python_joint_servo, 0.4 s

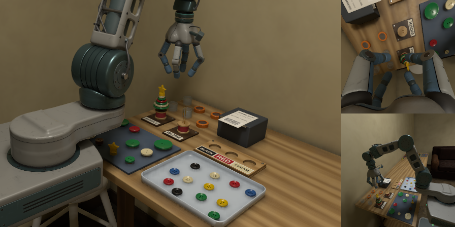R joints -3 -13 18 94 4 69 -107, 603 78 192, -1 0 -100, -49 87 0, 53, tips 0 -36 158, 36 0 158, 0 36 158, -36 0 158. Torso joints 569. Base. Camera -289 -740 560, 66 63 -40, 71 -70 6
arm.servo_j([-0.051, -0.227, 0.310, 1.640, 0.065, 1.206, -1.867])
arm.gripper.move(0.053)
arm.move_thumb(0.000, -0.036, 0.158)
arm.move_index(0.036, 0.000, 0.158)
arm.move_middle(0.000, 0.036, 0.158)
arm.move_ring(-0.036, 0.000, 0.158)
torso.move(0.569)
base.move(0.000, 0.000, 0.000)

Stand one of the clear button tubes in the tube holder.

arm.servo_j([-0.063, -0.206, 0.590, 1.443, 0.059, 1.112, -1.879])
arm.gripper.move(0.054)
arm.move_thumb(0.000, -0.037, 0.158)
